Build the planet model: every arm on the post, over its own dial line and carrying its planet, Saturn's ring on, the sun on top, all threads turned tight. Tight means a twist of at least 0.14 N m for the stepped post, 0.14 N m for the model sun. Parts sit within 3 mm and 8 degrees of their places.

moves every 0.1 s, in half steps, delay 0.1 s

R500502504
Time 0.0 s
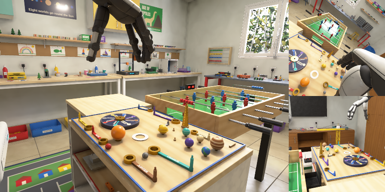C512 R479498385500600500582500557136t521485675i530648677m506649678r482650673l460647646e354428348

B497504500
B489514500
B480526500
B475532500
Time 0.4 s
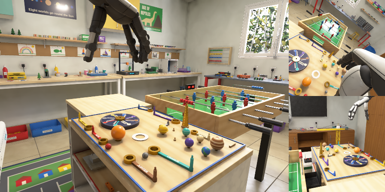C512 R475498386500600500582500557136t521485675i530648677m506649678r482650673l460647646e351428348

B478528500
B486517500
hold
hold
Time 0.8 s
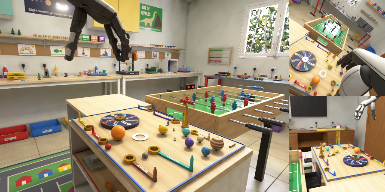C512 R462498390501600500582500557136t521484675i530648677m506649678r482650673l460647646e337428353

hold
hold
R497500506
hold
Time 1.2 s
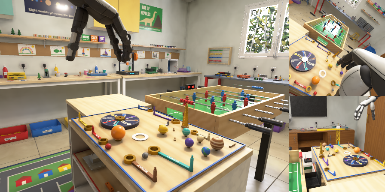C512 R463498390500600500582500557136t521484675i530648677m506649678r482650673l460647646e337428353

hold
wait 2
Ri501500500r500489502l500498501
Ri502500500m502500500r500447494l502472509
Ri503500500m503500500r502413457l508428497
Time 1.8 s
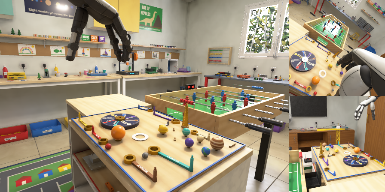C512 R463498390500600500582500557136t521485675i530648677m506649678r482641674l460644647e337428353

Rr504428428l510414458
Rr502467438l506445433
Rl502484452
Rr501499494l500501478
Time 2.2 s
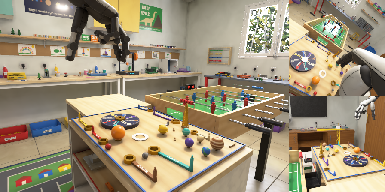C512 R463498390500600500582500557136t521484675i533648677m509649678r485557603l469553597e337428353

Ri501500500r501500497
R509496509t500505501i501492501m500494500r500501494l501501495
R522486517500502500500t500511501i500486501m500489500
R547492531500506500500t500512501i500487500m500488500
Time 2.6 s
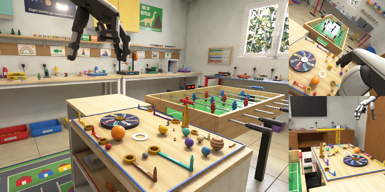C512 R464497390500600500582500557135t521488676i534642678m509645678r486557596l470555585e338428353

R573512546500508500500t500513500i500489500m500488500r500500499
R592532556500510500500t500512500i500488500m500488500
R596542559500510500500t500513500i500488500m500488500
R596546559500510498500t500513500i500489500m500488500
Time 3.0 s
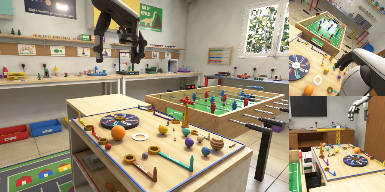C512 R480500400499600499586501552101t522505677i533625678m508629678r486557594l470556585e353426355

R598548559500510496500t500512500i500488500m500488500
R596548557502510496500t500511500i500488500m501488500
R598548559502510496500t500510500i500488500m501488500
R598548559500512496500t500510500i500488500m500488500
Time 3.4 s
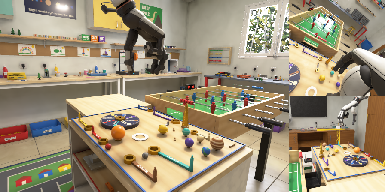C512 R501510412498600499589502545070t522520677i534610678m509613678r486557594l470556585e376428362

R596548559501512494500t500509500i500488500m500488500
R594552559503512494500t500509500i500489500m500488500
R594554561502512496500t500509500i500495500m500494500
R592562560500512496500t500510500i500497500m500495500
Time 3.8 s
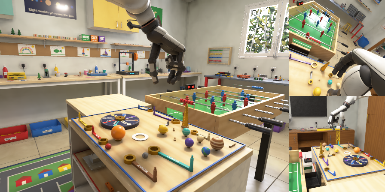C512 R522520424498600499593502537044t522531677i534595678m509598678r486557594l470556585e397438371

R586568560500514496500t500502499i500497499m500497499r500500499
R578572559500516496500t501512497i499492498m500491497r500501496l500500497
R574576558501516494500t500502500i501500500m500498500r500500499l500499500
R561572549501514494500t500508499i500498500m500497500r500500499l500500499
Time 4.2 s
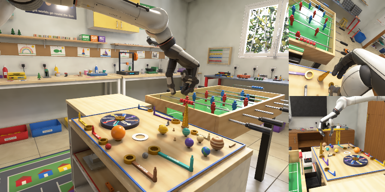C512 R540534436498600499596502527027t522542675i533589677m509591676r486557592l470556583e415454382

R542556535502510496500t499495502i500504501m500503502r500500502l500500502
R524534519502506496500t499497501
R511518507
Rl501500500
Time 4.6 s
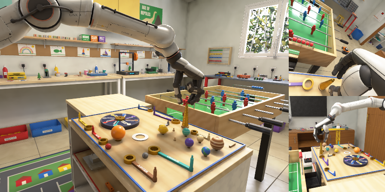C512 R548545442499600500598501521031t521540677i533593678m509593678r486557594l469555585e424468388

hold
R502502504
R501516506
R503538508
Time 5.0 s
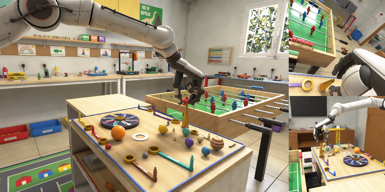C512 R548545442500600500598500521032t521540677i533593678m509593678r486557594l470555585e424468388

R503558508
R503564506498500498500
R502554504
R502538502
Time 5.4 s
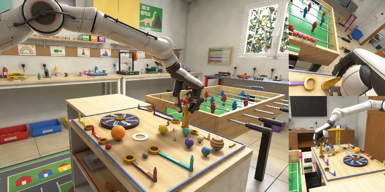C512 R548556442500600499598500521032t521540677i533593678m509593678r486557594l470555585e425471389

R502522502
hold
hold
hold
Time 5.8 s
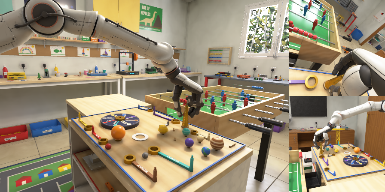C512 R548559442501600500598499521032t521540677i533593678m509593678r486557594l470555585e426472389

hold
hold
R501506506
hold
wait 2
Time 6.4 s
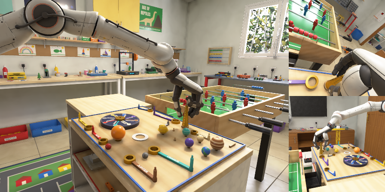C512 R548560443501600500598499521032t521540677i533593678m509593678r486557594l470555585e426473390

Rt500503500i500498500m500497500
Rt500505500i500496500m500494500
Rt500505500i500496500
Rt500504500i500496500m500494500
Rt500504500i500496500m500494500
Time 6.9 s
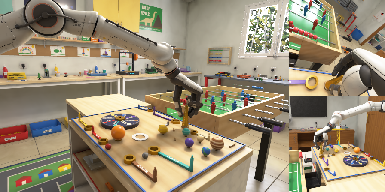C512 R548560443501600500598499521022t521544677i533589678m509587678r486557594l470555585e426473389

Rt500504500i500495500m500494500
Rt500504500i500495500m500499499
Rt500499500i500495500m500500499
Ri500495500
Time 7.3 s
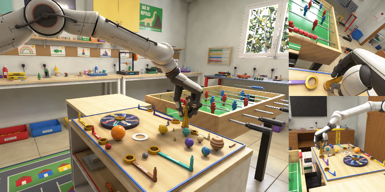C512 R548560443501600500598499521015t522548677i533583678m509584678r486557594l470555585e426473389

Ri500495500
Ri500495500
Rt500502500i500499500
Rt501509498i499497499m500496499r500500498l500500498
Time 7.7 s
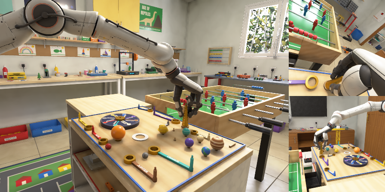C512 R548560443501600500598499521014t521545677i534578678m509584678r486557594l470555585e426473389

Rt501513497i499496498m499495498r500500496l501500496
Rt501514496i499494497m499493497r500500496
R502492502t501515496i499493497m499492497r500500496l501501496
R500480502t501516495i498492497m500492496r500500496l501501496
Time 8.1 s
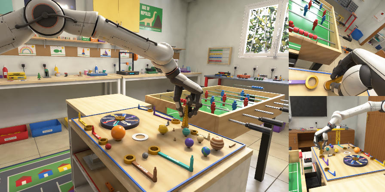C512 R548560443501600500598499521009t522549676i533577677m508583678r486557590l470556581e426473390

R496468504t501516495m500491496r500500496
R485466506t501517494r500501496l500501497
R457472509t501519493i498491496m500489495r500501496l500501497
R424482512t501521492i498490496m499488494r500501496l500501497
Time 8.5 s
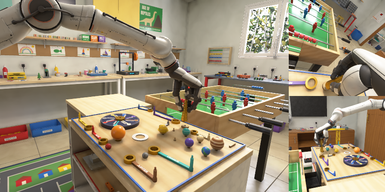C512 R546553443501600500598499521008t522550676i533577677m509583678r486558585l470557576e424469389

R402490515r499501496l500501497
R390496516
R383500517r499502498l500501498
R381502517
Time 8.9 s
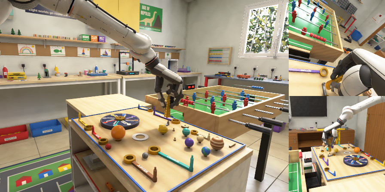C512 R524550446502600500598498521007t522551676i533576677m508583677r486558581l469558573e410452387

R383502517
R381502517t500520493r500502499
R383502517
R381504517
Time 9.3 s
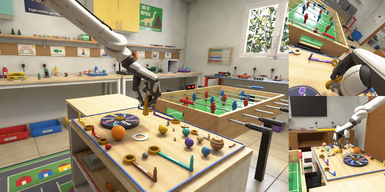C512 R498550449502600501598497521007t522551676i533576677m508583677r486561579l469559572e395440384

R388506516
R400508515
R424514512
R453518509
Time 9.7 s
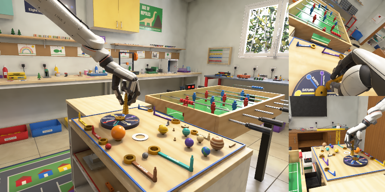C512 R475550452502600500598498521007t522551676i533576677m508583677r486561579l469559572e381433381

R477516506
hold
hold
hold
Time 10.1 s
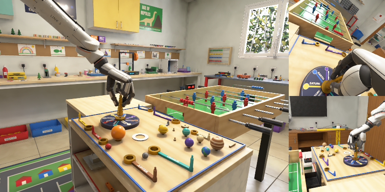C512 R471552453501600500598499521007t522551676i533576677m508583677r486561579l469559572e379433380

R498510502498500496500
R496514504499500492500
R496512504t499520493i498492497m500487494
hold
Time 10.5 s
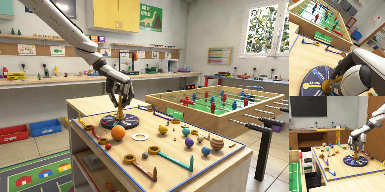C512 R470553453504600499598496521007t522551676i533576677m508583677r486561579l469559572e379433381

hold
R500502504
hold
R502506504
R502512504500500502500
hold
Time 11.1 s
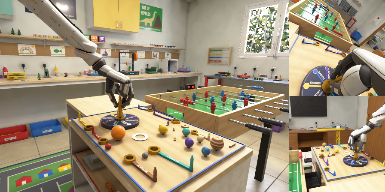C512 R470554453505600500598496521007t522551676i533576677m508583677r486561579l469559572e379433381

hold
hold
R502504504500526500500
R502504504500554500500
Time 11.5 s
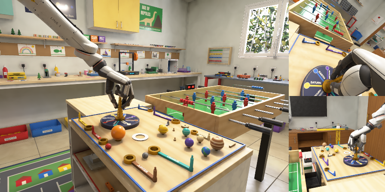C512 R470555453504600500598496521007t521551676i533576677m508583677r486561579l469559572e379433381

R502504504498574500500
R502504504498582502500
R502506504498574502500
R500506504498560502500
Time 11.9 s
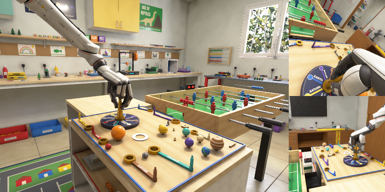C512 R471554453503600499596496472007t521551676i533576677m508584678r486561579l469559572e382438391

R498504502498534502500
Rt500519493m500485493
hold
hold
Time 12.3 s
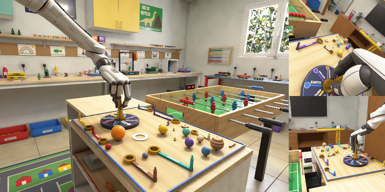C512 R471554453503600498584496446007t520551675i533576677m508584678r486561579l469559572e386442397

R500504504500526500500
R502504504500556500500
R504504504500576502500
R504506502500586502500
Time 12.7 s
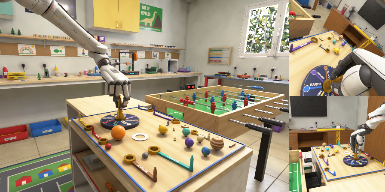C512 R471554453503600497572496431008t520551675i533576677m509584678r486561579l469559572e388446401

R504506502500590502500
R504504502500590504500
R504504502500588504500
R502504500500584502500
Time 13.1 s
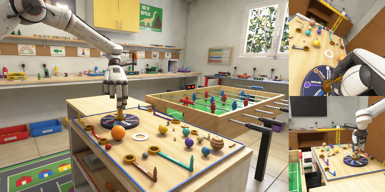C512 R472554452500600496515496401008t520551675i533575677m509584678r486561579l469559572e400462412

R502504502502574502500
R502504504502558502500
R502504504502532502500
hold
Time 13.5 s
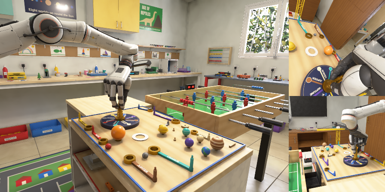C512 R472554452499600497462497408008t520551675i533575677m509584678r486561579l469559572e411478414

hold
R504502504500500500500t502520493i498494497m499484492
hold
hold
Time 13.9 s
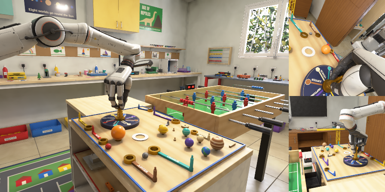C512 R472555451498600497457497410007t520550675i533575677m509584677r486561579l469559572e412479414

hold
R501502506500494500500t502517495i499495499m500487494
R499504508500484500500t501507498i499498499m500494497
R499506508500468500500t500499500i500500499m499500500
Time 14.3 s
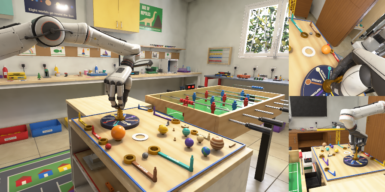C512 R472555452498600498459497409008t520551676i533576677m509584677r486561579l469559572e412478414

R499506508502452500500t499499500i500501499m500501500
R497506508502438498500t499498500i500501500m500502500
R495506508502430496500t499498500i500501500m500503500
R495508508502424498500t499496500i500504500m500504500r500500501l500500501
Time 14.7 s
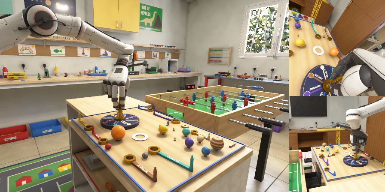C512 R472555452499600498491498400012t521548676i534578677m509586677r486561579l469559572e405468413

R495510506502418498500t500491500i501514500m500509500r500499502l500499502
R496510504502416498500t501493500i500516500r501497509l500497507
R498508504500416498500t501496501i499512501m500503501r500498506l500498505
R498512504500414498500i499503501r500496506l501498507
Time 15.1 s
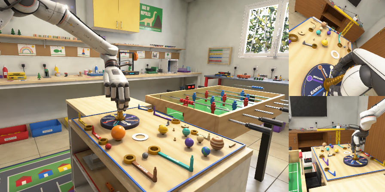C512 R472557453500600500549500413031t521541676i534592677m508594677r486559583l469557575e394452406

R498514502500416498500i500498501r500498505l501499506
R498514500500418498500r500498504l501499505
R498516500502418498500r500500503
R498518502502418500500r500501502l501500501
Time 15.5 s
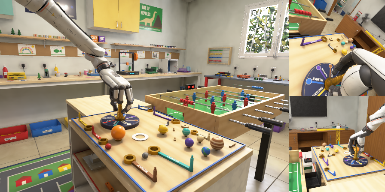C512 R471559453500600499591500460033t521540677i534594678m508594678r486556591l469555583e386441395

R498518500500422500500
R498516500502434498500r499501502
R500512500502448498500
R502506500502470498500
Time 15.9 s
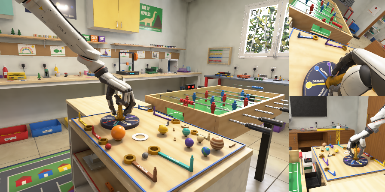C512 R470563452500600499599500515032t521540677i534594678m508594678r486557593l470555584e383436386

R502504502
hold
hold
Rt500504500i500497500m500496500
